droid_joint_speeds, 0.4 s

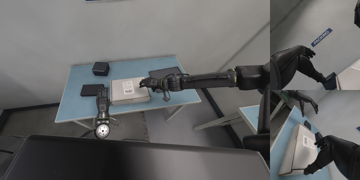R joints 92 43 -125 116 25 -15 42, 457 -52 168, 26 14 -96, 26 94 21, 78, tips 11 -6 104, 19 84 106, 3 84 106, -10 84 102, -24 84 88. L joints -23 36 -37 122 82 58 -73, 391 186 180, 90 13 -42, -42 -5 -91, 76, tips 13 5 105, 18 -84 105, 3 -83 106, -11 -84 102, -23 -83 88. Torso joints 825. Base. Head 4 58. Camera 121 4 681, 53 3 -85, 6 -100 0

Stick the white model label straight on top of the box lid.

[0.16, 0.11, -0.15, 0.07, 0.05, 0.09, -0.06, 0.05, 0.001, 0.002, 0.002, 0.000, 0.000, 0.000, 0.004, 0.000, 0.000, 0.000, 0.000, 0.000, 0.000, 0.000, 0.000, 0.00, 0.00, 0.00, 0.00, 0.00, 0.00, 0.00, 0.05, 0.000, 0.000, 0.000, 0.000, 0.000, 0.000, 0.000, 0.000, 0.000, 0.000, 0.000, 0.000, 0.000, 0.000, 0.000, 0.000, 0.000, 0.000, 0.000, 0.00, 0.00]
